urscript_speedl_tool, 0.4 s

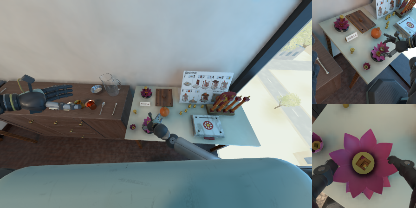R -49 733 327, -33 76 55, 85 0 52, 69, tips 0 -47 145, 23 98 133, 0 41 147, -23 98 134. L -379 375 289, 68 52 52, 67 -15 -73, 126, tips 0 76 145, 23 -74 147, 0 -74 147, -23 -74 147. Base. Camera 838, 0 83 56, 100 0 0

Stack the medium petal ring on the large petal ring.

speedl(in_tool([-0.027, 0.001, 0.025, 0.01, -0.17, 0.03]), a=5) # right
rq_move(144) # right
set_thumb([0.000, 0.000, 0.000]) # right
set_index([0.000, 0.000, 0.000]) # right
set_middle([0.000, 0.000, 0.000]) # right
set_ring([0.000, 0.000, 0.000]) # right
speedl(in_tool([0.000, 0.000, 0.000, 0.00, 0.00, 0.00]), a=5) # left
rq_move(0) # left
set_thumb([0.000, 0.000, 0.000]) # left
set_index([0.000, 0.000, 0.000]) # left
set_middle([0.000, 0.000, 0.000]) # left
set_ring([0.000, 0.000, 0.000]) # left
set_base([0.000, 0.000, 0.000])
